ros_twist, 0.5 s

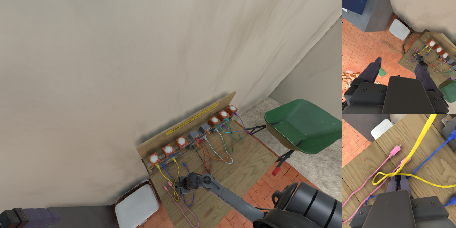R 269 -132 20, 20 34 -92, 87 -50 1, 12. L 322 210 653, 1 0 -100, 38 -92 0, 94. Base. Camera 221 -44 955, 50 -36 -79, -58 -81 0

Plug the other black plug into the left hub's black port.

right_twist: {linear: {x: -0.005, y: -0.006, z: 0.016}, angular: {x: 0.00, y: 0.00, z: 0.00}}
right_gripper: {position: 0.000}
left_twist: {linear: {x: 0.000, y: 0.000, z: 0.000}, angular: {x: 0.00, y: 0.00, z: 0.00}}
left_gripper: {position: 0.094}
cmd_vel: {linear: {x: 0.000, y: 0.000}, angular: {z: 0.000}}
